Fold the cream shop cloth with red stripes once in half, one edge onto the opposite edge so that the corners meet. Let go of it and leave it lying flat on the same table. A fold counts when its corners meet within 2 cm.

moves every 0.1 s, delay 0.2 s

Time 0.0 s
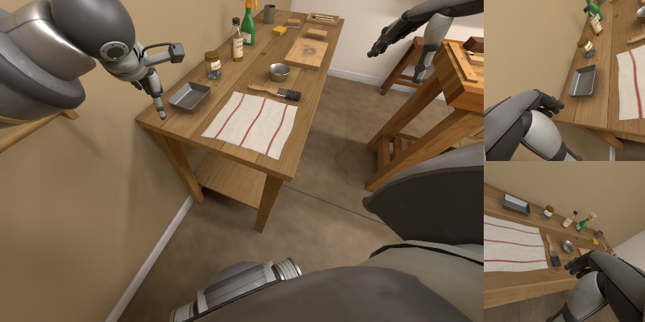C555 R568540333500600500465500594081t513490603i518589604m503590605r489590602l476588586e616485245 L451563335500600500535500406081t513510603i518411604m503410605r489410602l476412586e394537271

hold
R499502503500497500500t500503501i500497501m500496500r500496500l500497501 L505501500500502500500t500497501i500503501m500504500r500504500l500503502
R496506509500492500500t500507501i500493501m500493500r500493500l500495503 L512503499500505500500t500493501i500507501m500507500r500507500l500505503
R493513518500488500500t500510501i500490501m500490500r500490500l500493504 L523506499500511500500t500490501i500510501m500510500r500510500l500507504
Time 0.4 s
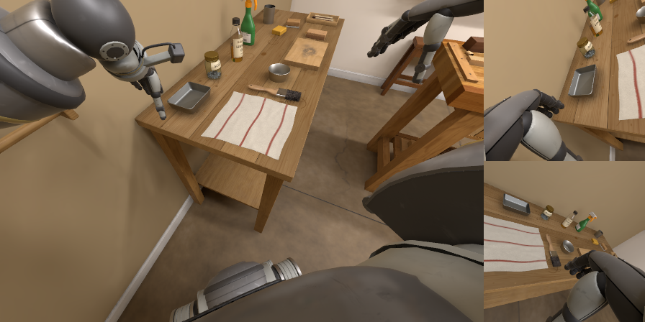C555 R568540333500600500464500593081t513490603i518589604m503590605r489590602l476588586e616485245 L451563335500600500535500406081t513510603i518411604m503411605r489410602l476412586e394537271

R490520527500484500500t500511500i500489500m500489500r500490500l500494503 L534509499500517500500t500489500i500511500m500511500r500511500l500508504
R488523532500483500500t500511500i500490500m500489500r500489500l501494503 L541511498500523500500t500489500i500510500m500511500r500511500l500510503
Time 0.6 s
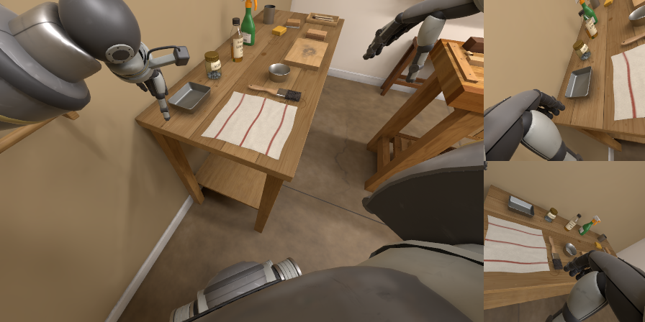C555 R567542336500600500458500591078t513494604i518584606m503585605r490585602l476585588e618487247 L454564335500600500530500405078t513506604i518416606m503415605r490415602l476416588e394538272

R488524533500484500500t500511500i500490500m500489500r500489500l501493502 L542512498500527500500t500489500i500510500m500511500r500511500l500511502
R488522530500486500500t500511500i500489500m500489500r500489500l500491502 L540511498500529500500t500489500i500511500m500511500r500511500l500510501e511504509
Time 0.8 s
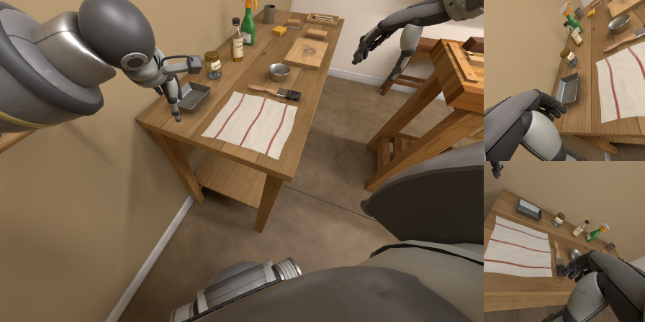C555 R564547342500600500446500584064t513501604i518577605m503578605r490578602l476580590e620493255 L462566335500600500516500401064t513499605i518423605m503422605r490422602l476420590e397539274

R488521528500488500500t500512500i500489500m500488500r500489500l500489501 L537511498500529500500t500488500i500511500m500512500r500511500l500510500
R489520527501489500500t500511500i500489500m500488500r500489500l499491499 L535510498500528500500t500489500i500511500m500512500r500511500l500510500
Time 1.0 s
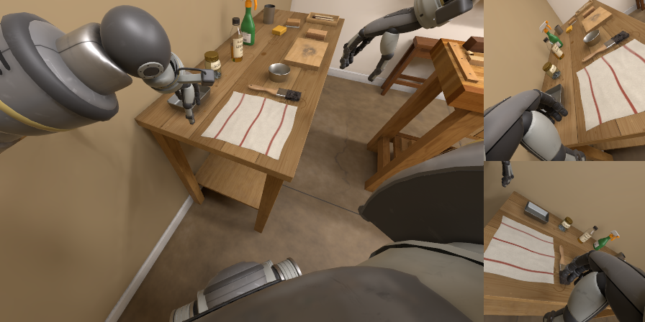C555 R562552349500600500437500578051t513507605i518571606m503571605r490571602l477575592e621500265 L472569334500600500495500400051t513493605i518429606m503429605r490429602l477428592e399541276

R490520526501490500500t500510500i500492500m500489500r500489500 L533510498499528500500t500490500i500508500m500511500r500511500l500510500
R491519524500491500500t500505500i500494500m500495500r500495500l500495499 L531510498499529500500t500497500i500506500m500505500r500505500l500505500
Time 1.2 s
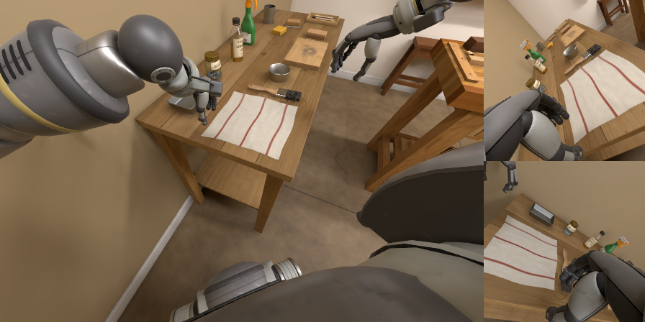C555 R559556355500600499431501572037t513514605i518564606m503564605r490565602l477568593e622509274 L479571334499600500474500404037t513486605i518436606m503436605r490435602l477434592e402541278

R492519523500491500500t500503500i500496500m500497500r500496500l500496500 L530510499500529500500t500497500i500504500m500503500r500504500l500504500
R491519522500492500500t500500499i500498500l500494500 L529510499500529500500t500499500
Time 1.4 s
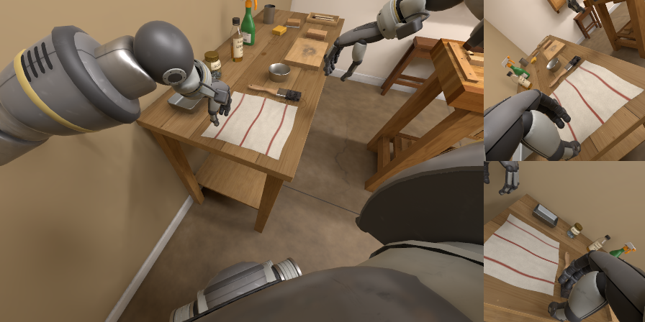C555 R557560360500600500425500567026t513520605i518559606m503557605r490558602l477564592e621521281 L486573333499600499454499411026t513480605i518441606m503443605r490442602l477440592e404543279

R490518521500492500500t501507498i500495499m500497499 L527510498500528500500t500492498i500505499m500503499
R491518521501492500500t500501500i500499500m500499500l500499500 L526511498500528499500t500499500i500501500m500501500
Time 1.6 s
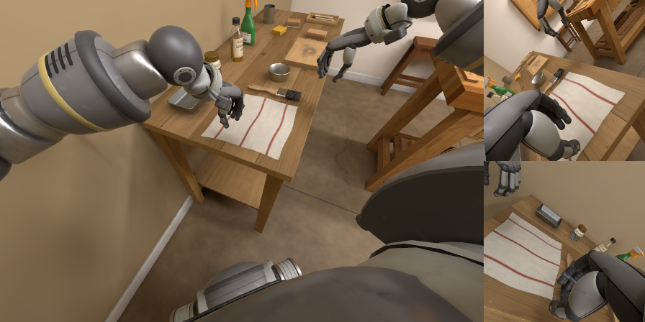C555 R556565365500600500421500561023t513521605i518556606m503556605r490557602l477561592e617537288 L493575333499600500436499423024t513480605i518444606m503444605r490443602l477442592e407544281

R492519520501493500500t500502500i500498500m500499500l500499500 L526511499500529500500t500496499i500502499m500501499
R492520519500494500500t500507499i500496499m500498500 L526511499500529500500t500501500i500498500m500499500e522503510
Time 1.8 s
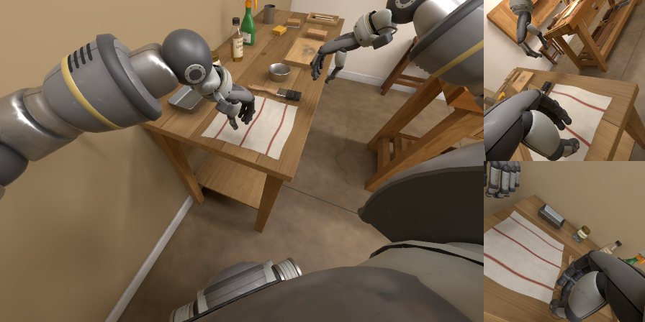C555 R554568370500600500418500557018t513524604i518554605m503555605r490556602l477558592e613545293 L499577333499600500421499438018t513476604i518446605m503445605r490444602l477443592e411545283

R492520519500494500500t500500501i500501500m500501500 L525512499500529500500i500499500
R492520518500494500500m500501500 L523513498500529500500t500501501
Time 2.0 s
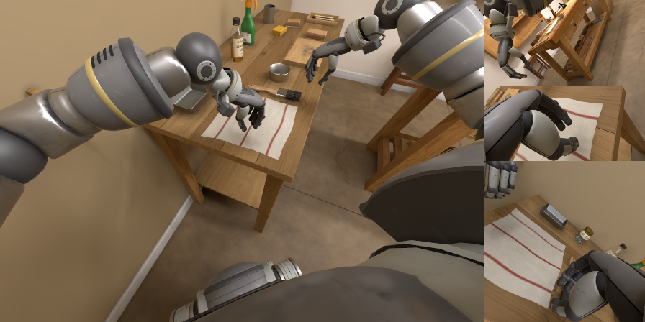C555 R552573374500600500415500552018t513524604i518554605m503555605r490556602l477558592e608550297 L505580333499600500410499457017t513476604i518446605m503446605r490444602l477443592e415547285

R493521517500494500500 L523514498500529500500
R494522517500494500500t500498500 L522515499500529500500
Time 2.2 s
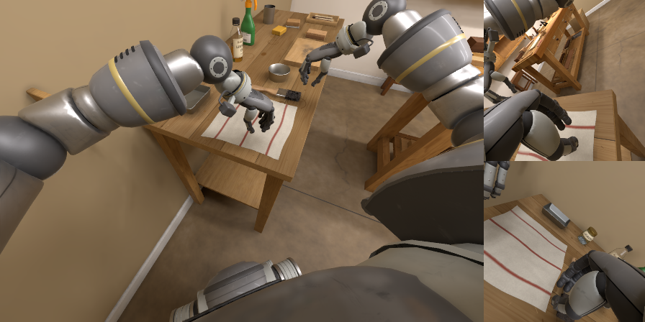C555 R550577378500600500413500548014t513527604i518553605m503554605r490556602l476557592e604554301 L510583333499600500403499477019t513476604i518445605m503445605r490444602l477443592e421548288

R494524516501494500500 L521516499500529500500e533500510
R494525514501495500500 L518517499500526500500e529492509
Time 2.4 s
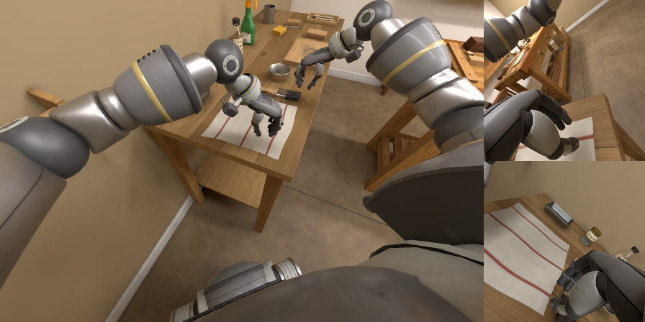C555 R549582382500600500410500544018t513524605i518555605m503555605r490556602l476557592e600557304 L515586332499600500400499499019t513476605i518445605m503445605r490444602l477443592e427550289

R496523511500496500500 L514517500501522500500e526491507
R498521507 L509517499501515500500e519497504
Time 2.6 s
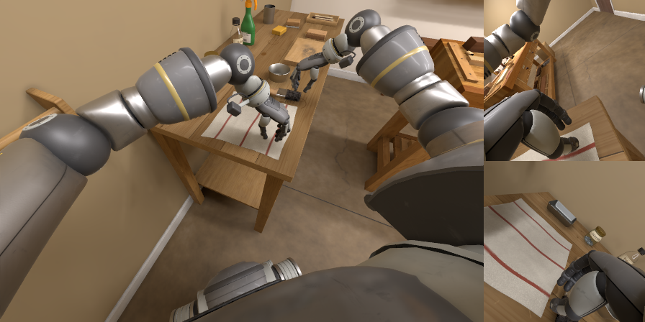C555 R547587385500600500408500540019t513524605i518555605m503555605r490556602l476557592e596559306 L519589332499600500402499520019t513476605i518445605m503445605r490444602l477443592e434550291

R499521504 L506517499
R499516502 L502513500500502500500
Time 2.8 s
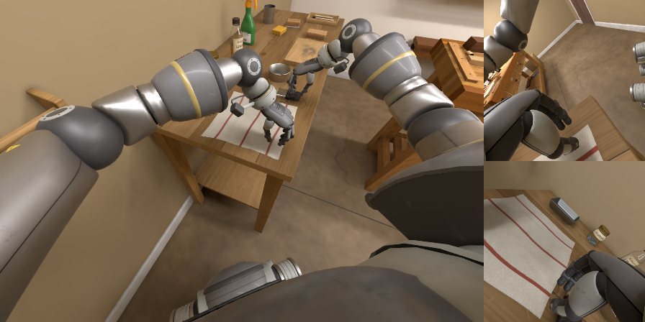C555 R546592387500600500407500538019t513523604i518555605m503555605r490556602l476557592e592561308 L522593332499600500406499534019t513476605i518445605m503445605r490444602l477443592e440548293

R499507501
hold
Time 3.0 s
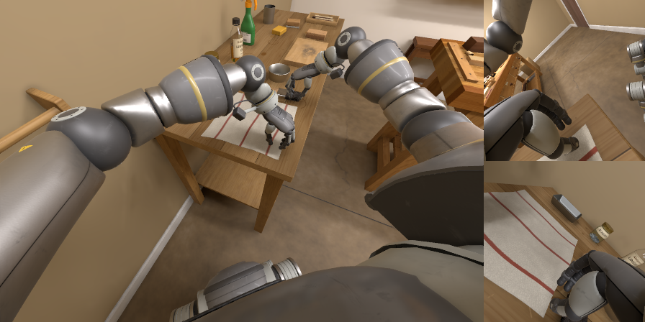C555 R546596388500600500407500538019t513523604i518555605m503555605r490556602l476557592e591562308 L523596331499600500407499537019t513476605i518445605m503445605r490444602l477443592e443549293

L500500500
hold
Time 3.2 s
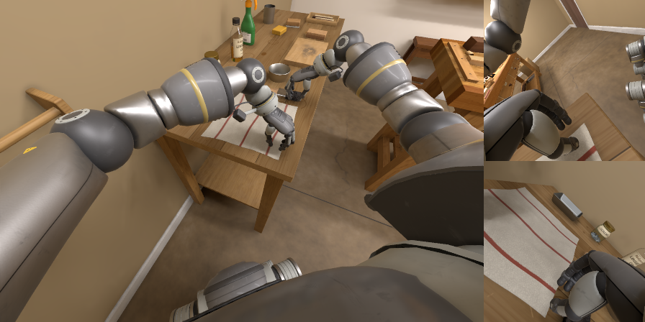C555 R546597388500600500407500538019t513523604i518555605m503555605r490556602l476557592e591563308 L523597331499600500407499537019t513476605i518445605m503445605r490444602l477443592e443550293

R500505500500499500500 L500505500
R501512500 L501512500
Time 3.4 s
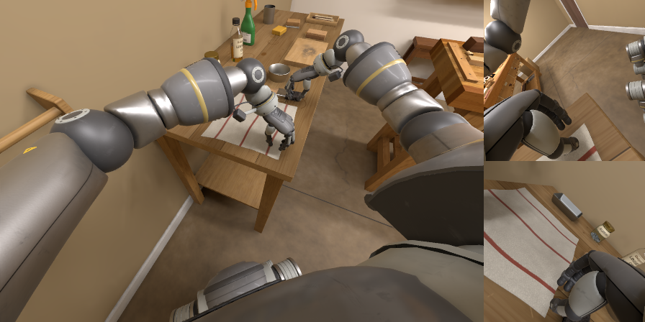C555 R546597388500600500407500538019t513523604i518555605m503555605r490556602l476557592e591563308 L523597332499600500407499537019t513476605i518445605m503445605r490444602l477443592e443550293

R501516500 L501517500500499500500
R500517500 L501517500
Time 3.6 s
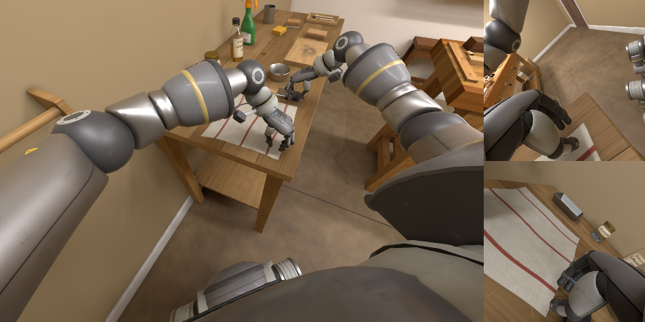C555 R546599388500600500407500537019t513523604i518555605m503555605r490556602l476557592e590563308 L523599332499600500407499537019t513476605i518445605m503445605r490444602l477443592e443550293

R500514500 L500514500
R500510500 L500511500
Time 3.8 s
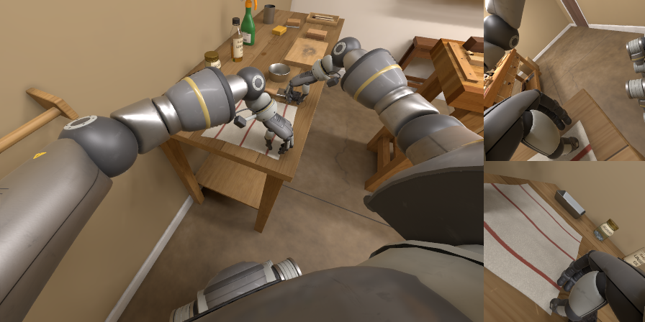C555 R546602388500600500407500537019t513523604i518555605m503555605r490556602l476557592e590564308 L523602332499600500407499536019t513476605i518445605m503445605r490444602l477443592e444552293

R500507500 L500507500
R500505500 L500505500
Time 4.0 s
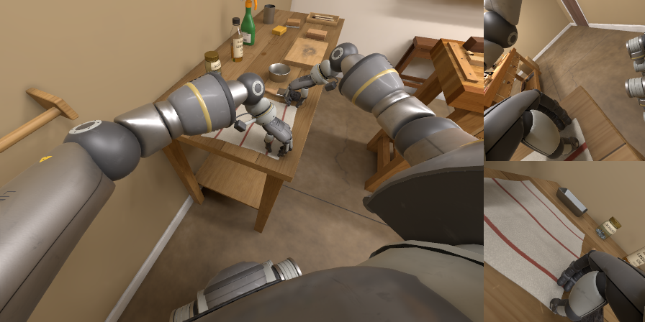C555 R546605388500600500407500537019t513523604i518555605m503555605r490556602l476557592e589565308 L523605332499600500407499536019t513476605i518445605m503445605r490444602l477443592e445554292

hold
hold
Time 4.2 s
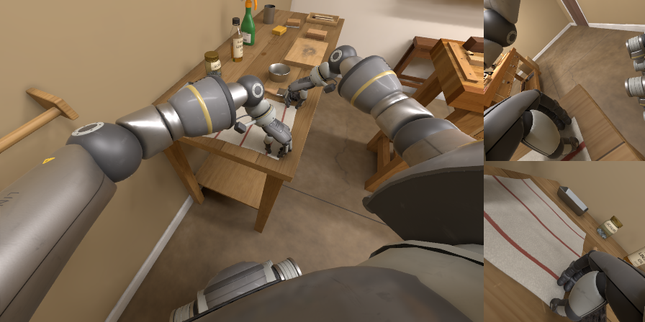C555 R546606388500600500407500537019t513523604i518555605m503555605r490556602l476557592e589566308 L523606332499600500407499536019t513476605i518445605m503445605r490444602l477443592e445555292

R500503501 L500504500m500500501
hold
R500504500 Li500499501
hold
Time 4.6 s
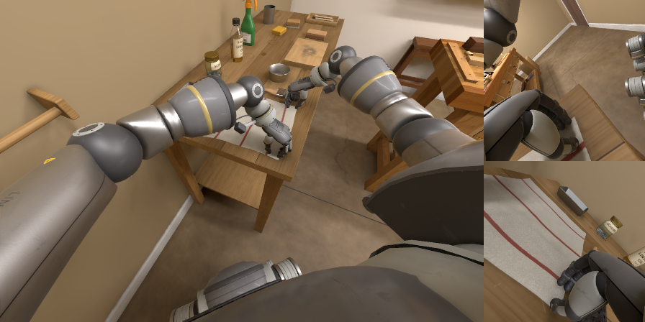C555 R546606389500600500407500537019t513523604i518555605m503555605r490556602l476557592e589566308 L523606332499600501407499536019t513477605i518445605m503445605r490444602l477443592e445555292

Lt500500499
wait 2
L499504500500500501500m500498501
Ri500501500 Li500497500
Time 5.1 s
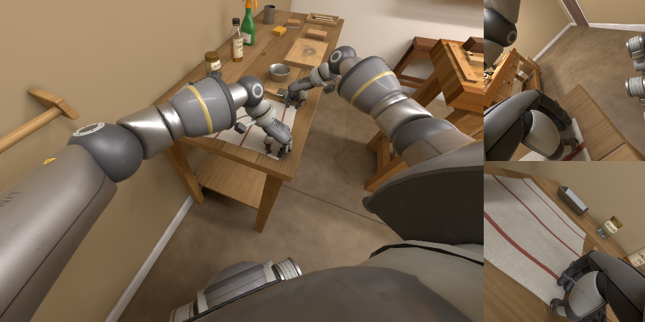C555 R546606389500600500407500537019t513523604i518555605m503555605r490556602l476557592e589566308 L523606332499600501407499536019t513477604i517446605m503446605r490444602l477443592e445555292

Rt500502500i500498500m500499500r500498500l500498500 Li500502500m500501500r500502500l500502500
R499504501t500505500i500495500m500496500r500495500l500495500 L498503501t500496500i500505500m500505500r500505500l500505500
R498504501r500495500 L497503501i500504500r500505500l500505500
R498504501t500505500i500495500m500496500r500495500l501495500 L496503502i500505500m500505500r500505500l500505500
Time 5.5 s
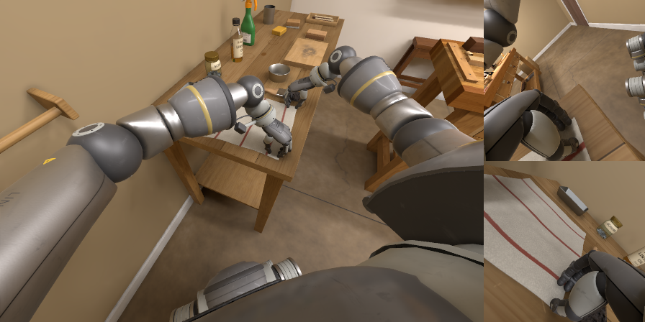C555 R546606388500600500407500537019t513523604i518555605m503555605r490555602l476557592e589566308 L523606332499600501407499536019t513477604i517446605m503446605r490445602l477443592e445555292

R498504501t500505500i500495500m500495500r500494500l501495500 L496503502t500497501i500505500m500505500r500505500l500505500
R497504502t500505500i500495500r500494500l500495500 L496503502m500505500r500505500l500505500
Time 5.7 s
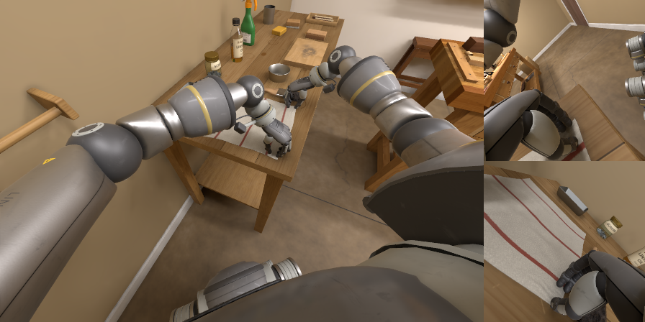C555 R546606389500600500407500537014t513526604i518552605m503552605r490552602l476553592e589566308 L523606332499600501407499536013t513474604i517449605m503449605r490448602l477447592e445555292

R497505502t500505500i500494500m500495500r500494500l500495500 L496503502t500497500i500505500m500505500r500505500l500505500
R497505501t500505500i500494500m500495500r500494500l500495500 L496503502t500495500i500505500m500505500r500506500l500505500
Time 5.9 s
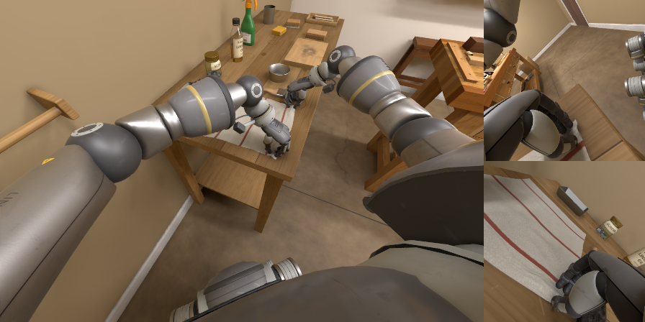C555 R546606389500600500407500537009t513528605i518549606m503550605r490549602l477551592e588566308 L523606332499600501407499536009t513473604i517452605m503452605r490451602l477449592e445555292

R497505501t500505500i500494499m500495500r500494500l500495500 L496503502t500495500i500505500m500505500r500506500l500505500
Rt500506499i500494498m500495500r500495500l500495500 Li500506499m500505500r500506500l500505500
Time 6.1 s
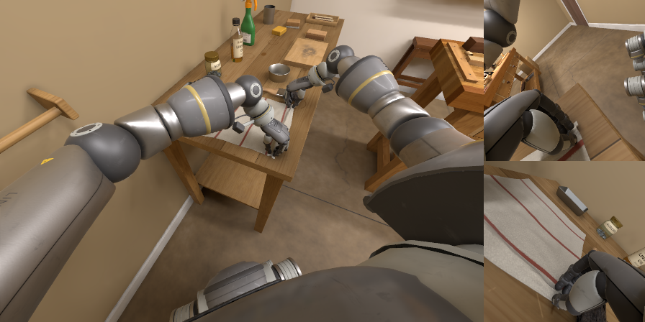C555 R545606389500600500407500537004t513530605i518546606m503547605r489545603l477548592e588566309 L522606332499600501407499536004t513471605i517454605m503455605r490454602l477452592e444555292

Rt500502499m500495500l500495500 L498504502t500494500m500505500l500505500
Rm500495500 Lt500493499
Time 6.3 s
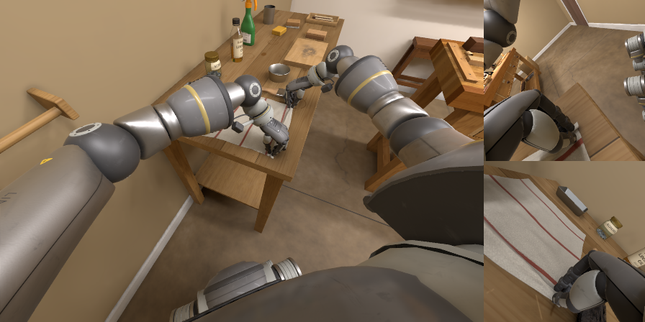C555 R544606389500600500407500537000t513531605i518543606m503544605r489542603l477545592e587566309 L522606332499600501407499536000t513469605i517457606m503457605r489458603l476455592e444555292

Rt500508498i499497499m500499499 L498504501t500492498i500505498m500502499
Rt501515495i499495498m500499498 Lt501485495i499509497m501504498
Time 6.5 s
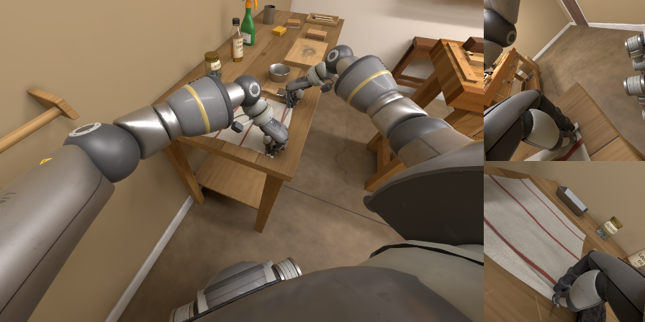C555 R544606389500600500407500537000t513531605i518542605m503542606r489539603l476542592e587566309 L521606333499600501407499536000t513469605i518458606m503460606r489461603l476458592e444555292

Rt502520493i499492497m500498498 Lt501480492i499512495m501505497
hold
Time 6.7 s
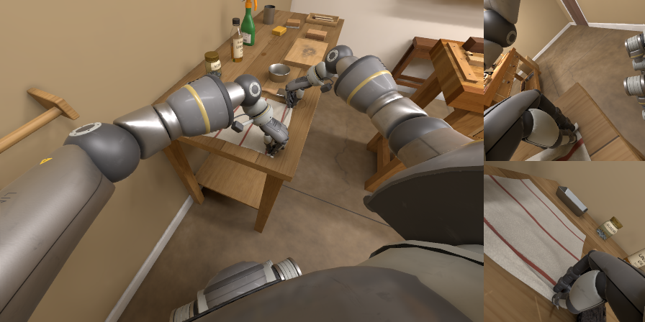C555 R544606390500600500407499537000t513530605i518542605m503540606r489539603l476540592e587566309 L521606333499600501407499536000t513469606i518458605m503460606r489461603l476460592e444555292

hold
Li494509496
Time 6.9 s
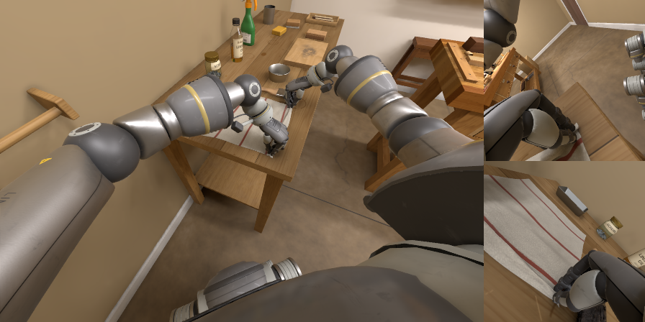C555 R544606389500600500407500537000t513533605i518543606m503541605r489539603l477540592e587566309 L521606333499600501407498536000t513468606i519458605m504460606r489461603l477460592e444555292

hold
R499501501 L498501501
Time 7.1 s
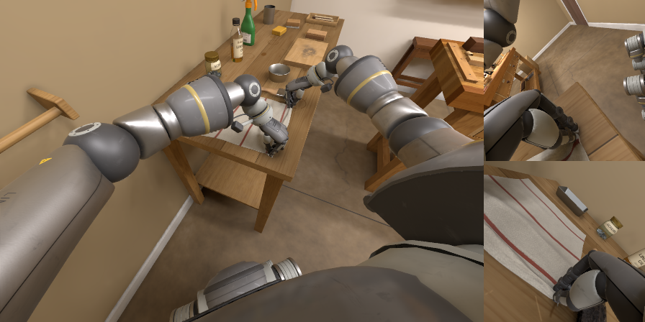C555 R544606389500600500407500537000t513534605i519543606m503541605r489539603l477540592e587566309 L521606333499600501407498536000t513468605i522460605m504461605r489461603l477460592e444555292

R497496502501499500500 L496495502
R494488503 L493487503
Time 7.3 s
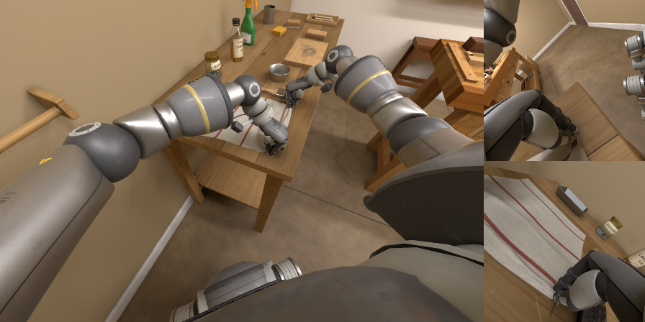C555 R544606389500600500407500537000t513534605i519543606m503541605r489539603l477540592e587566309 L521606333499600501407498536000t511467605i517459605m504461605r489461603l477460592e444555292

R491479503502500500500m501497498 L490479503
R488475504i498490496 L488476504
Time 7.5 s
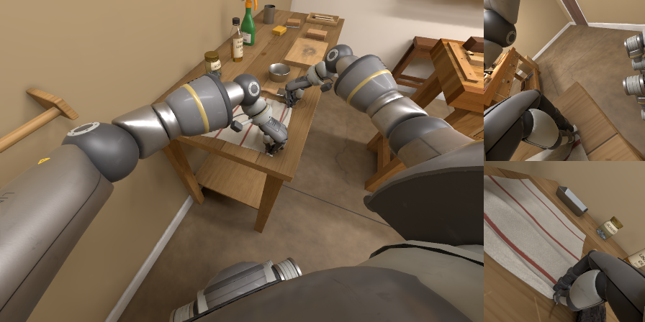C555 R544606389500600500407500537000t513534605i519543606m503541605r489539603l477540592e587566309 L520605333498600501407498536000t511467605i515458605m504461605r489461603l477460592e443555292

R486476505501500501500 L486476505
R485479506502500502500 L485478507e489483502
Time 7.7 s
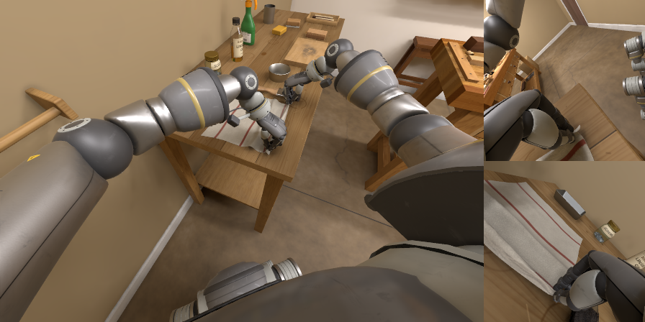C555 R542601390500600502407499537000t513534605i519543606m503541605r489539603l477540592e587565310 L519601333498600501407498536000t511467605i515458605m504461605r489461603l477460592e441552292

R486482505 L485482506e489480503
R489487504502501501500 L489487504e492484502
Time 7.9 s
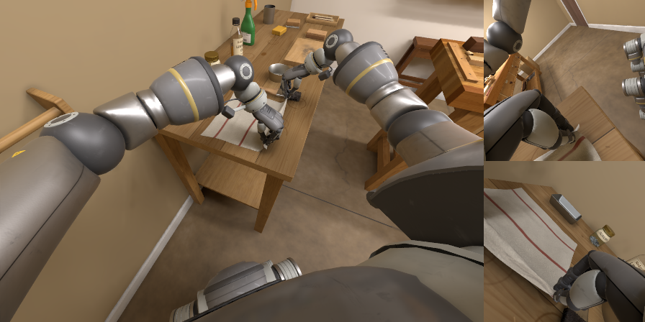C555 R539596391499600503407498537000t513534605i518543606m504541605r489539603l477540592e586564311 L515596335498600501407498536000t511468605i515458605m504461605r489461603l477460592e439550293

hold
R499500501
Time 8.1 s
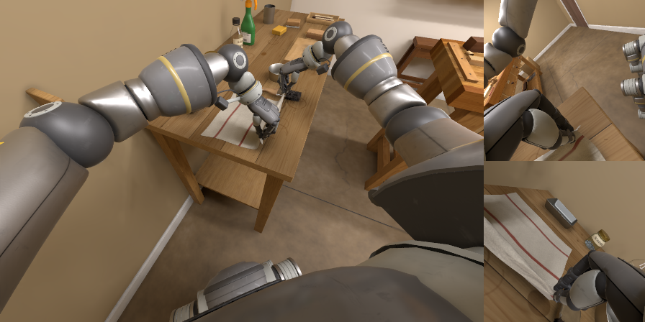C555 R536591392498600504407496537000t513534605i518543606m504541605r489539603l477540592e584563313 L512591336498600501407498536000t511468605i515458605m504461605r489461603l477460592e437545293

hold
hold
